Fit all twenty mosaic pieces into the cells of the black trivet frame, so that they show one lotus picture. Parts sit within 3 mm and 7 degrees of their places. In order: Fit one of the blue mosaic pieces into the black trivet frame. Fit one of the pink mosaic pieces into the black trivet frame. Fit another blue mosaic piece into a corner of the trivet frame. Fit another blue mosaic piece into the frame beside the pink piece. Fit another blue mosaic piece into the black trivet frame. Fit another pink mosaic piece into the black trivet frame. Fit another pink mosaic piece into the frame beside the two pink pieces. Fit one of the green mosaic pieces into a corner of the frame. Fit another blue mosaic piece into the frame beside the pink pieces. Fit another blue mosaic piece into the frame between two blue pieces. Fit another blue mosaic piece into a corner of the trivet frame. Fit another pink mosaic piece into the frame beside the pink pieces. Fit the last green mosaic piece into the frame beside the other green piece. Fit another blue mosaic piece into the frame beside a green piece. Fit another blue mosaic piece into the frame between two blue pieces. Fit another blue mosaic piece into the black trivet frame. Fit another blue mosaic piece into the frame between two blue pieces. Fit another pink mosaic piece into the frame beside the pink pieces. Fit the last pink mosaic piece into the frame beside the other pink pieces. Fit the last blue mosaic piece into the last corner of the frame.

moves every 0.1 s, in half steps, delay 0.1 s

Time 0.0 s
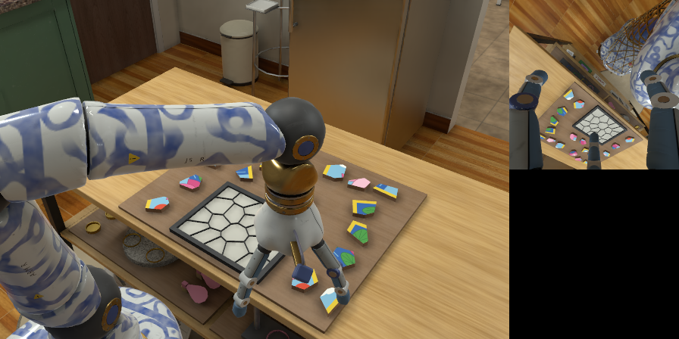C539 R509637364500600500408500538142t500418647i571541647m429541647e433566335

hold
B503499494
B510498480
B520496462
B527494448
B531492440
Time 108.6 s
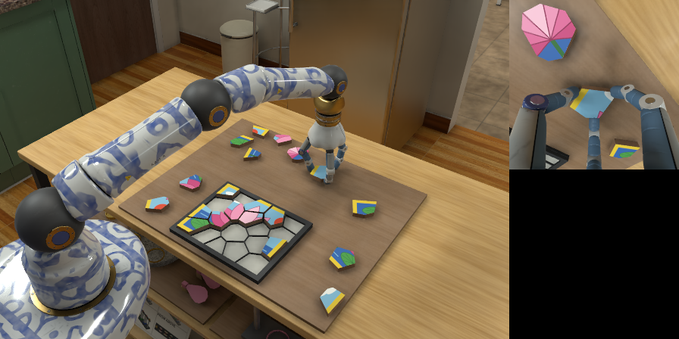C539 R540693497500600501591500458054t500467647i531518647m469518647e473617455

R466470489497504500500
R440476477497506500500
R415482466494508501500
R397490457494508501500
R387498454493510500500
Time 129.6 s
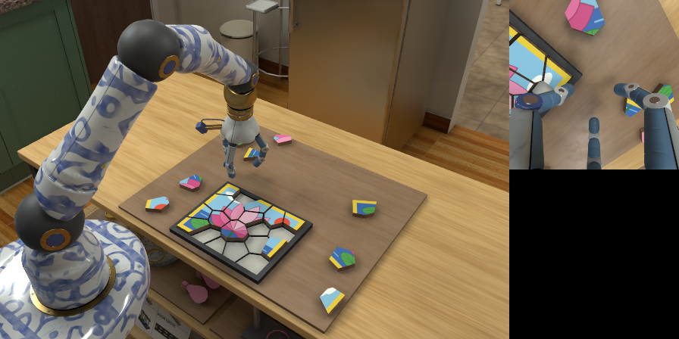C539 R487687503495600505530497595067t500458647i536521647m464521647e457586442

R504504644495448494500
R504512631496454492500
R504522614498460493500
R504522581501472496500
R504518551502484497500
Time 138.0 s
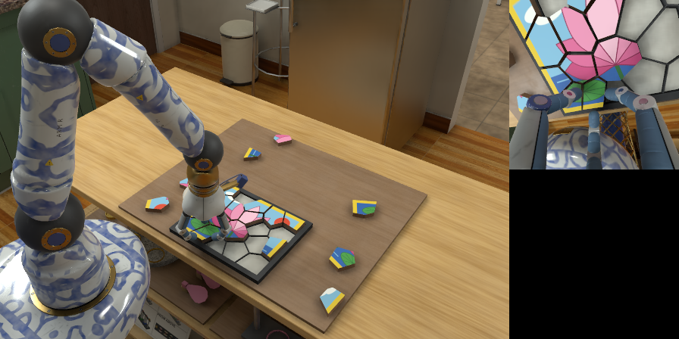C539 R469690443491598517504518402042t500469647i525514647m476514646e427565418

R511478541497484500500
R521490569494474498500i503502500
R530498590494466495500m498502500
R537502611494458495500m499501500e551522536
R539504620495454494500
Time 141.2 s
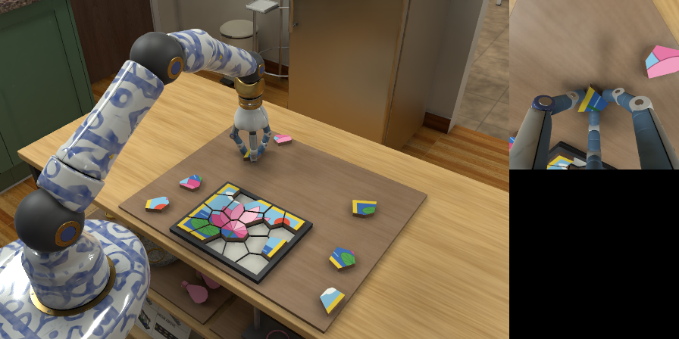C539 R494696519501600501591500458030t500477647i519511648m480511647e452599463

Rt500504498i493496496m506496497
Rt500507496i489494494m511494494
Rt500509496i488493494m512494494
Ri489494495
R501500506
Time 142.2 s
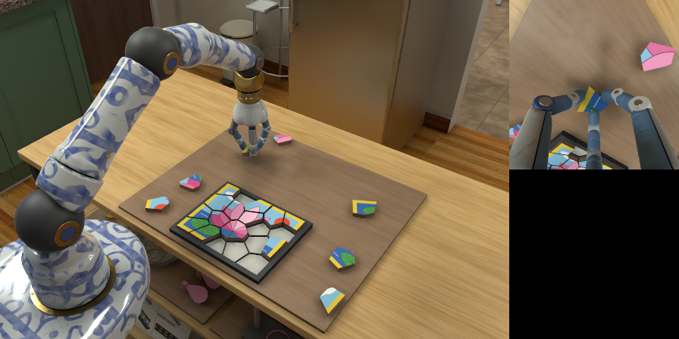C539 R494690515501600501593499463027t500477646i518510646m481510646e451593458

R479482411504460498500
R477492392505452496500
R473500379505446496500
R471502373505442496500
R471502373506442499500
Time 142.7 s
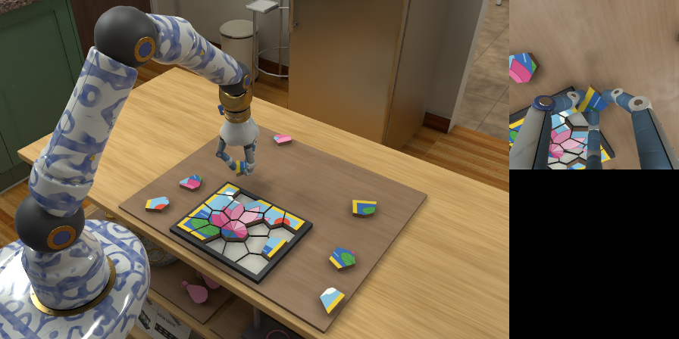C539 R487687486504600509600495506027t500477646i518510646m481510646e444575435

R471504373506444499500
R471506375506444499500
R471504375507442500500
R473504377506444502500
R475508391506450502500
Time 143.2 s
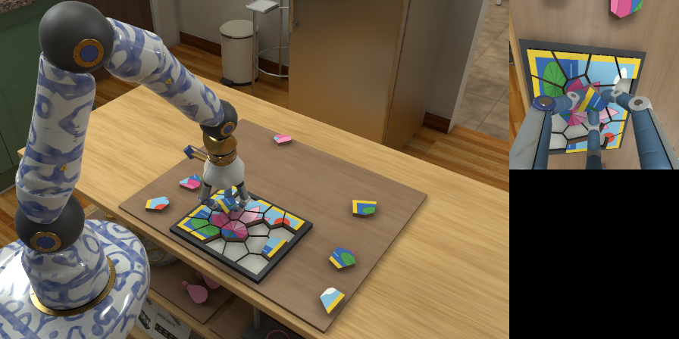C539 R479687449499598518581491558027t500477646i518510646m481510646e433566414

R479510411506458502500
R488508440503470502500
R492508464500482503500
R498506486499492502500
hold
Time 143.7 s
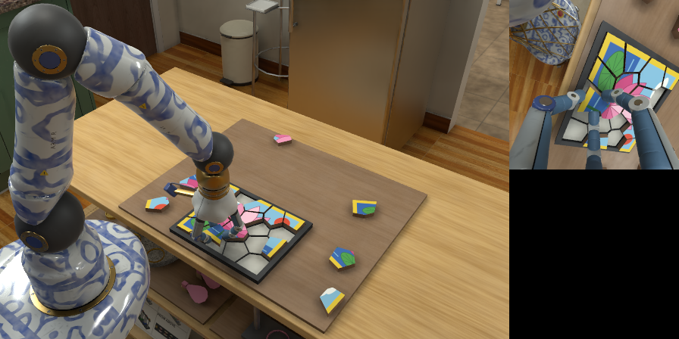C539 R475688437494598520568489572027t500477646i518510646m481510646e429565409

hold
hold
hold
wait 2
R502510507498498499500
R502518507500496497500
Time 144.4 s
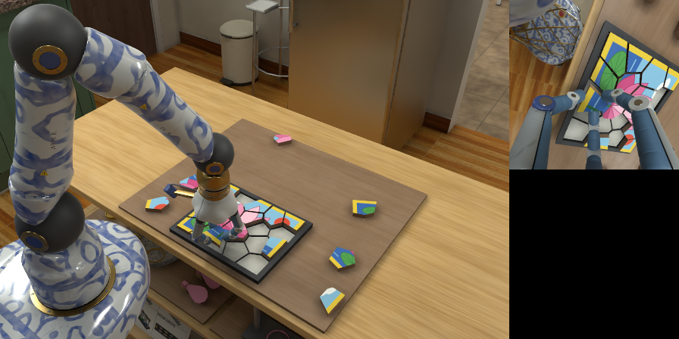C539 R476689437494598519568490573027t500477646i518510646m481510646e430565409

R502522507e528508476
R501522506
R502518504
R499514504
hold
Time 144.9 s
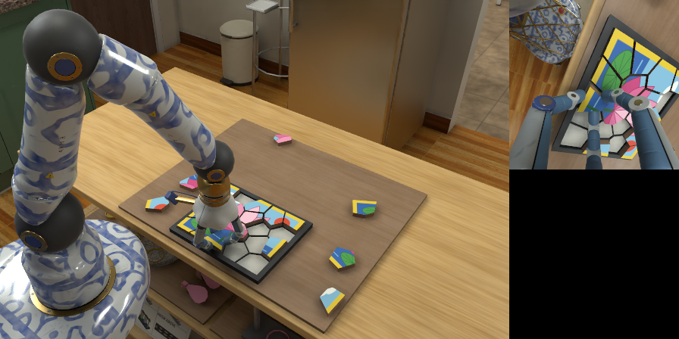C539 R476693437495598520567489574027t500477646i518510646m481510646e434566407

hold
R502504504
Ri490493495
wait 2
R501504506t500504499i495497498m506497498
R501506506t500501500i499500500m500500501
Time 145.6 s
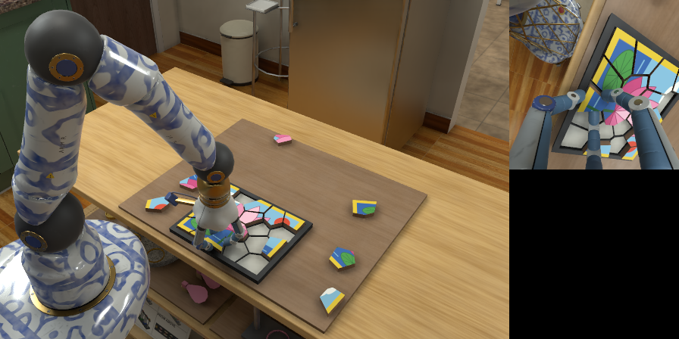C539 R476693437495598520567489574028t500477646i519510647m481510646e435567407

Rt500499500i501501500m499500500
R501502506t500498500i501501500m499501500
R501488506t500497500i502501500m499501499
R500474507t500497500i502501500m498501500
R488472516498510499500t500492500i508505500m492504500
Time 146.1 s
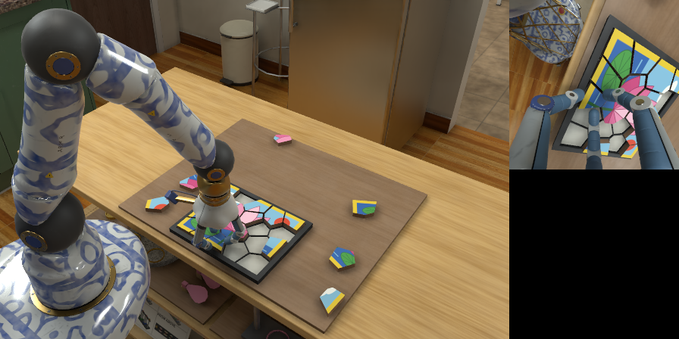C539 R476690437495598520567489574033t500474646i521512647m479512647e431565408

R474482531496522499500t500487500i512507500m488507500
R461492555493536500500t500483500i516509500m485509500
R450500575492548501500i513508500m488508500
R437506590488560503500t500493500m492505500
R420508595486568505500
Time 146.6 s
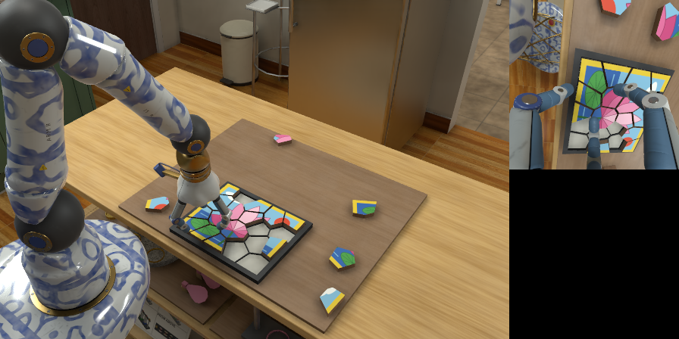C539 R463687453502599512591493541073t500455647i538522647m462522647e421563414

R405508589488570506500
R398510575488572509500
R409520567490568510500
R430528562491558508500
R454528548494542508500e526506515
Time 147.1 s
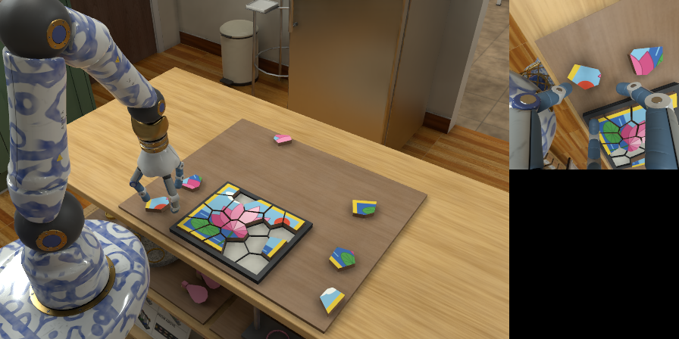C539 R442689468501600503600499493074t500455647i539523647m461523647e424565423

R470524533496524505500e516504502
R487516518498510503500
R494512511500504503500
hold
hold
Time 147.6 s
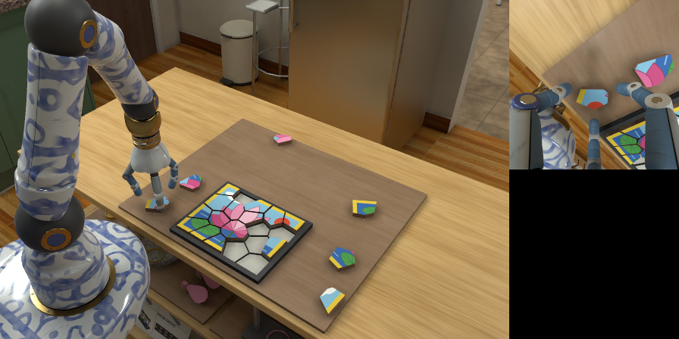C539 R438691471499600501598501481074t500455647i539523647m461523647e428566426

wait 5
R499508504
hold
hold
hold
R498516503498500499500t500505500i496497500m504497500
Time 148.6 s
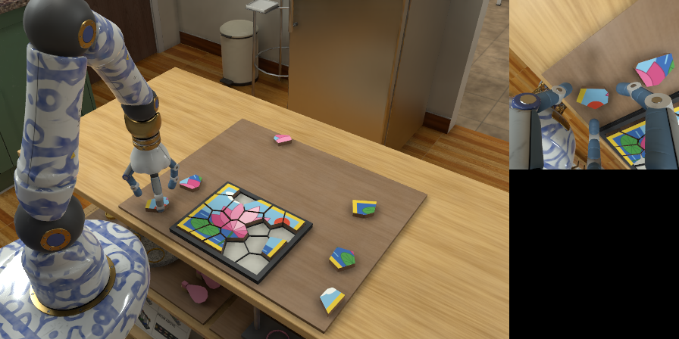C539 R438691471499600501598501481074t500455647i539523647m461523647e428566426

R497526500497500498500
R496530502t500505500i495497500m505497500
R499528504t500505500i495497500m505498500
R499522504t500505500i495497500m505498500
R498516506t500505500i495497500m505497500
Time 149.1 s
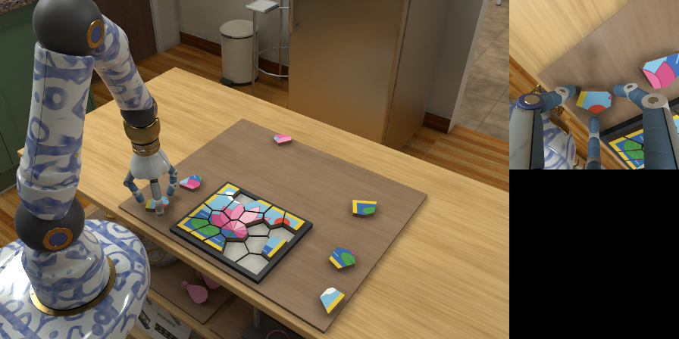C539 R438696470500600500598500481059t500463647i533519647m467519647e431568429

Rt500505500i495497500m505497500
Rt500505500i495497500m505497500
Rt500505500i495497500m505497500
Rt500502500i499499500m505497500
Rt500503499i495497498m505497498
